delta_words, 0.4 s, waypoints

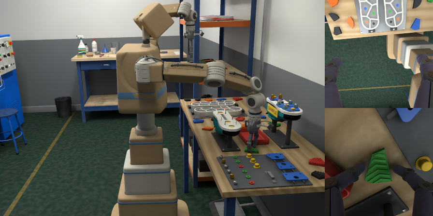R 413 631 1347, 0 100 0, -55 0 -83, 48, tips 0 -32 146, 0 32 147. L 171 265 1994, 0 100 0, 2 0 -100, 126, tips 0 75 146, 0 -74 147. Base. Camera 649, -1 30 95, 100 2 0

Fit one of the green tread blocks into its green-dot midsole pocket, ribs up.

R right 0 close 27t500507500i500490500 L right 0 tipaway 0
